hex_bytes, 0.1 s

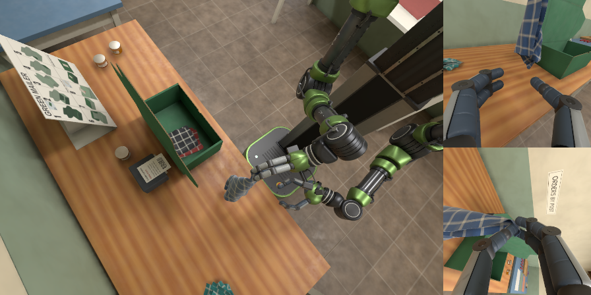R 173 565 117, -92 26 -28, -26 -96 -2, 0, tips 0 -6 147, 12 6 147, -12 3 148. L 328 774 83, -98 21 -7, -7 0 100, 44, tips 0 31 145, 12 -30 147, -12 -30 147. Base. Camera 934, 11 94 32, 99 -12 0

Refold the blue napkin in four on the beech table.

81080B81B7F574B860FFA80080080080080080080080080081181F81D826800809A75800800800800800800800800800800800800
